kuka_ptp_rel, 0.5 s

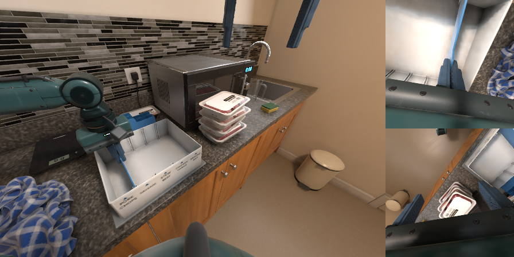R joints 158 15 -129 71 -27 104 -140, 401 -114 1314, 0 0 -100, 0 100 0, 110. L joints 120 58 -110 122 107 -86 -78, 371 227 1022, 0 -2 -100, -65 76 -1, 3. Torso joints 381. Base. Head 1 37. Camera 116 2 1324, 80 2 -60, 2 -100 0

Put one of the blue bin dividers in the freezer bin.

L: GRIP(20.5)
